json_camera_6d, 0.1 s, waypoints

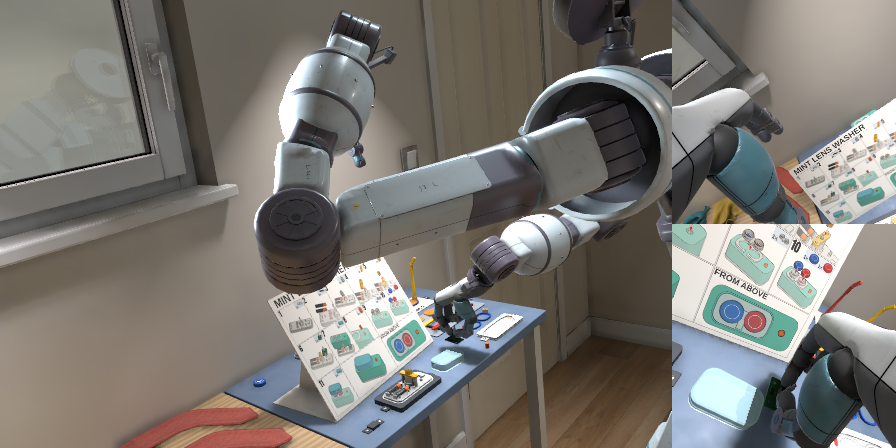R 299 280 1571, 11 95 28, -62 -15 77, 0, tips 24 43 133, 27 70 135, 9 54 80. L -7 -131 1266, 14 96 24, 72 7 -69, 119, tips 22 14 152, 30 -130 154, 6 -130 154. Base. Camera 740, -14 -96 -24
{"right": {"position": [0.299, 0.280, 1.571], "rotation": [-0.780, 0.254, -0.571, -0.616, -0.154, 0.773], "gripper": 0.000, "thumb": [0.024, 0.043, 0.133], "index": [0.027, 0.070, 0.135], "middle": [0.009, 0.054, 0.080]}, "left": {"position": [-0.007, -0.131, 1.266], "rotation": [0.676, -0.270, 0.685, 0.724, 0.069, -0.687], "gripper": 0.119, "thumb": [0.022, 0.014, 0.152], "index": [0.030, -0.130, 0.154], "middle": [0.006, -0.130, 0.154]}, "base": [0.000, 0.000, 0.000]}

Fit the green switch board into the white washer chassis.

{"right": {"position": [0.241, 0.292, 1.498], "rotation": [-0.783, 0.259, -0.566, -0.612, -0.155, 0.776], "gripper": 0.001, "thumb": [0.025, 0.048, 0.131], "index": [0.028, 0.064, 0.132], "middle": [0.009, 0.056, 0.079]}, "left": {"position": [-0.008, -0.131, 1.265], "rotation": [0.676, -0.272, 0.685, 0.723, 0.068, -0.687], "gripper": 0.119, "thumb": [0.022, 0.014, 0.152], "index": [0.030, -0.130, 0.154], "middle": [0.006, -0.130, 0.154]}, "base": [0.000, 0.000, 0.001]}
